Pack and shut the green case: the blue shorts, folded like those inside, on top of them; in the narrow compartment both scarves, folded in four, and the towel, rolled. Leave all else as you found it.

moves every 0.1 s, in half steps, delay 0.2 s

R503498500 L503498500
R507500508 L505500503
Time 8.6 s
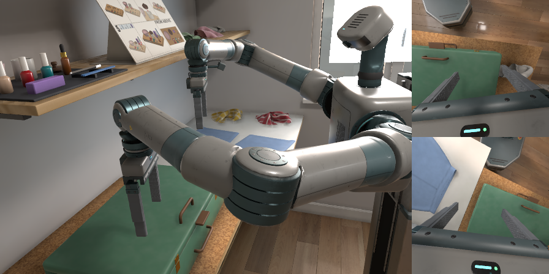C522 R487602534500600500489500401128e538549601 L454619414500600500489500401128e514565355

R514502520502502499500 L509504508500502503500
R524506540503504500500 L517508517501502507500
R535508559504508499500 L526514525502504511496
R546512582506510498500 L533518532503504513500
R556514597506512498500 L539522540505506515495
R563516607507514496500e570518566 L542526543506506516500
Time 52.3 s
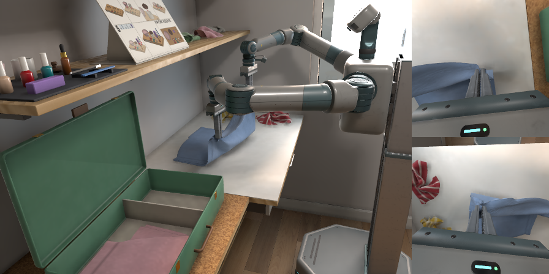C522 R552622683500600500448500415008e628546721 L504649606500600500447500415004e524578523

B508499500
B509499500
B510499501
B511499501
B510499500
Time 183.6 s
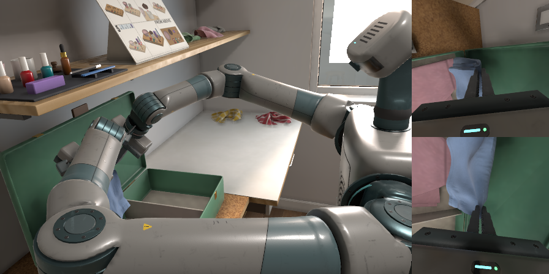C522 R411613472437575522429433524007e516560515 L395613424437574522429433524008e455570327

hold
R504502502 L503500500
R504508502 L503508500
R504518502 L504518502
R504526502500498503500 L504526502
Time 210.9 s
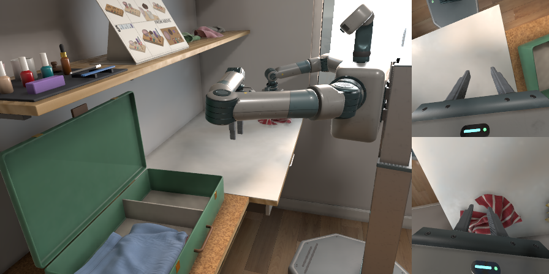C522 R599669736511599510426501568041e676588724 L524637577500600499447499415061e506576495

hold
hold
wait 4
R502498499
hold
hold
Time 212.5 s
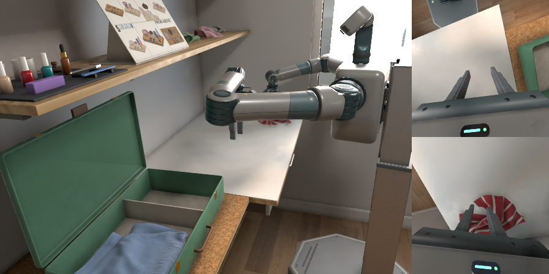C522 R599674736509599509429500570038e676589724 L524637577500600499447499415061e506577495

R503546497
R502536499497496503500
R503526497497498503500
R500514497
hold
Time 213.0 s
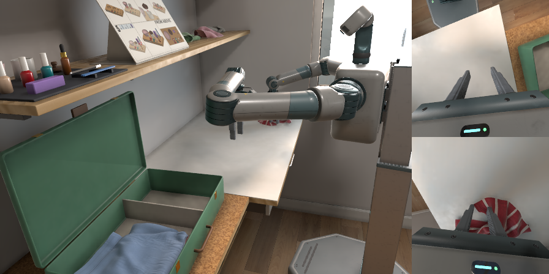C522 R599683736507600507426501568038e677593724 L524637577500600499447499415061e506577495

hold
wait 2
R502500499
hold
R502502499
R502502499
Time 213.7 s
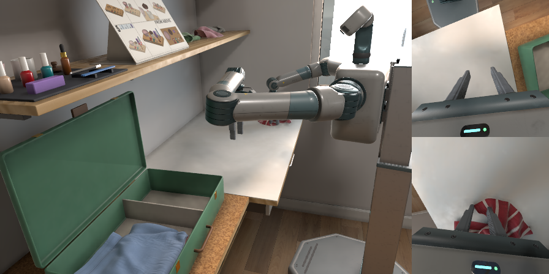C522 R599685736506600506426501567038e677594723 L524637577500600499447499415061e506577495

R502504499
R502504499
R500504497
R502504499
hold
hold
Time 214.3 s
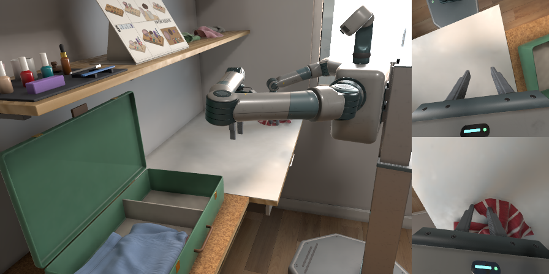C522 R599685736506600506426500567038e677594723 L524637577500600499447499415061e506577495

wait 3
R502502499
hold
hold
R500502500500500500495
hold
R498502501502500499495
R497502503
R495502504502500499494
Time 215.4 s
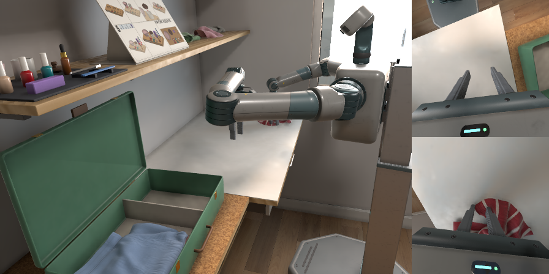C522 R599685736505600506426500567027e677594723 L523637577500600499447499415061e506577495

R495504504
R495504504500500500495
R495502504
R497504503499500498495
R495504504
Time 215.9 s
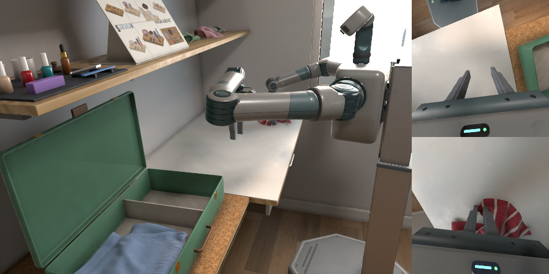C522 R598685737506600506426500567016e675594723 L524637577500600499447499415061e506577495

R495502504500500500497
R495504504
R495504504500500500497
R495502504
R497502503500500500497
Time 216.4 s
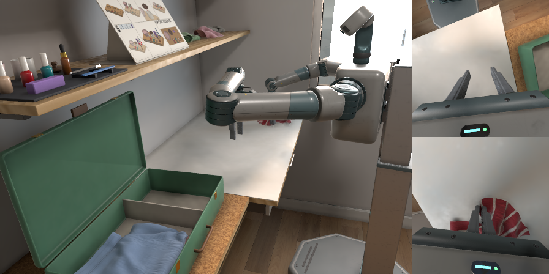C522 R597685738506600506426500567002e674595723 L523637577500600499447499415061e506577495

hold
R500504500
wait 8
R500498497
R501494492
R500484484
R499476477
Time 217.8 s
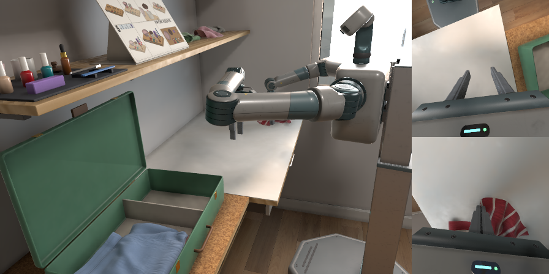C522 R596685738506600506426501567002e674595723 L524637577500600499447499415061e506577495

R499468472503500500500
R500468469
R499472474
R499478480
R500486487
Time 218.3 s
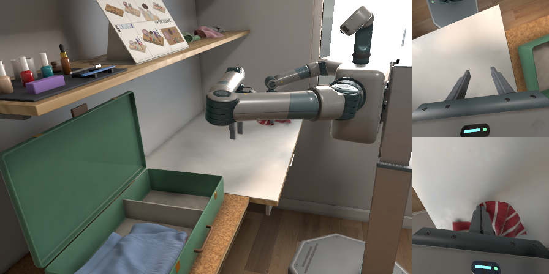C522 R596682735506600507426500567001e675593724 L524637577500600499447499415061e506577495

hold
hold
hold
R499496496500504500500
R495496491500508500500
R490498485498514501500 L502500496
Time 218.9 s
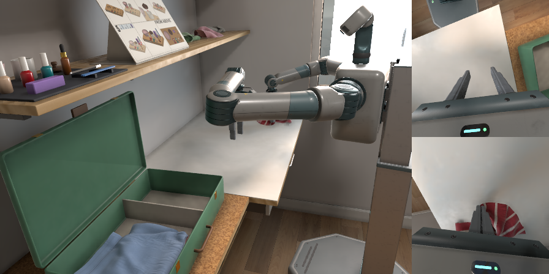C522 R596679732506600507426500567001e675592724 L523637577500600499447499415061e506577495

R485498479498518501500
R479498473498524504500 L502500493502500499500
R473498468498528504500
R469498464498532504500 L503498492
R465498462498532504500
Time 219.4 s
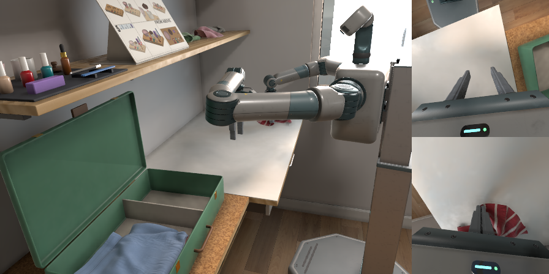C522 R593679730506600506432500574001e673593724 L524637577500600499447499415061e506577494

R462498462497532505500e463504497 L502500493502500499500
R459498461497532505500e461502497 L503500495
R456498461497532505500e458500497 L502500493503500500500
R455500460498532504500 L505500493
R451498458498532504500 L502500493503500500500
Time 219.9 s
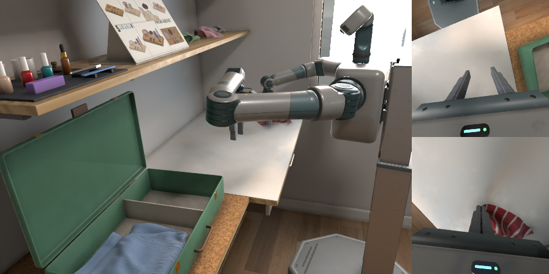C522 R586679723504600503450499587001e667593723 L524637576501600500447501415061e506577493

R449498456498532504500 L503498495502500499497
R447498456497532505500 L503500495
R447498456498532504500 L503500495502500499500
R444498456498532504500 L503500495
R438498456498530501500 L502498493
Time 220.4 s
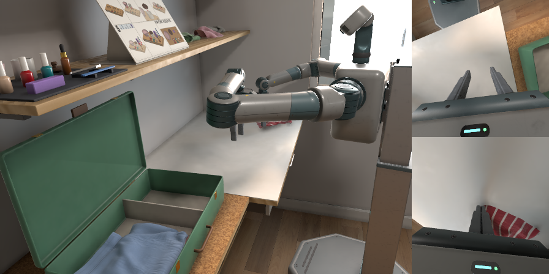C522 R577679715502600501470500595001e659594722 L524637575501600501447502415058e506578491

R431498454498528501500 L502498493502500499500
R424498452500528500500 L503500495
R419498451501528502500 L503500495502500499500
R416498451501528502500 L503500495
R415498449501528502500 L503498495502500499500
